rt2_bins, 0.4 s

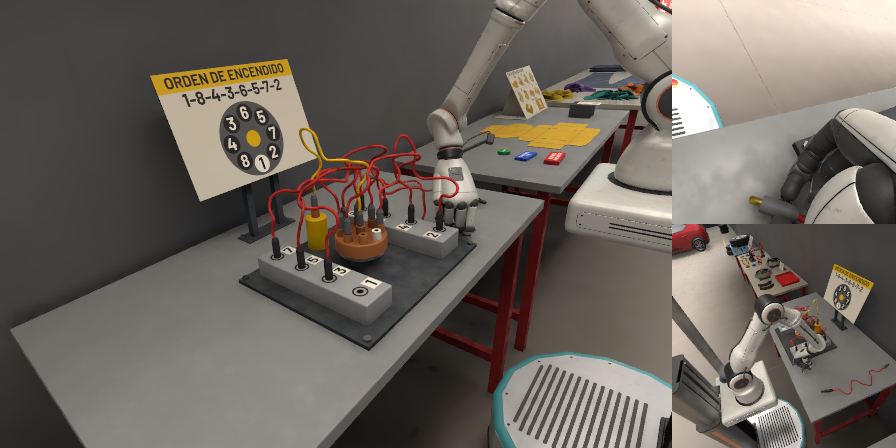R 436 108 828, 4 -17 -99, -59 79 -16, 7, tips 24 45 153, 25 85 156, 10 62 97, -14 57 87, -30 57 78. Base. Camera 40 1052 1328, 61 -67 -43, -76 -65 -7

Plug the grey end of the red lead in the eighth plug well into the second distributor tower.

0 129 128 126 128 128 128 241 128 129 129 128 129 128 127 128 133 128 128 132 128 126 131 128 128 128
